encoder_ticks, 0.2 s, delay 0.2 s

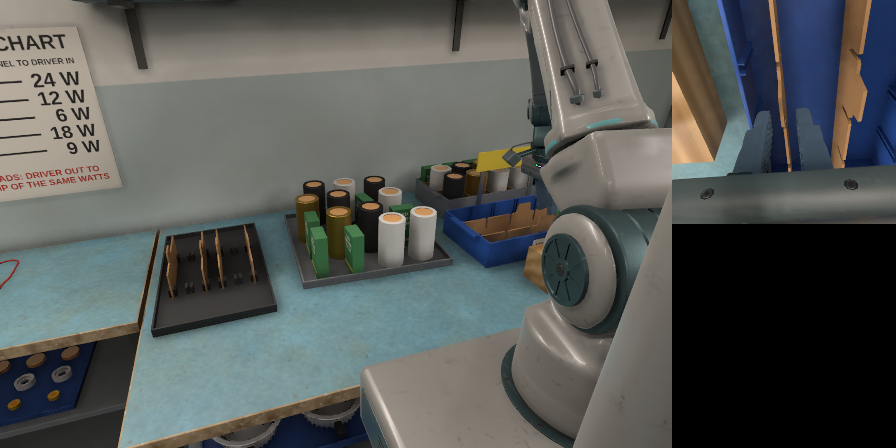R joints 13 41 -28 101 14 36 43, 490 -337 102, 0 -20 -98, 100 3 -1, 20. Torso joints 509. Base. Camera -161 333 486, 86 -24 -45, -28 -96 -3
2201,2510,1728,3202,2207,2454,2538,20,509,0,0,2048

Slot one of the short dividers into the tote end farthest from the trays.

2106,2427,1721,3256,2167,2479,2553,20,509,0,0,2048
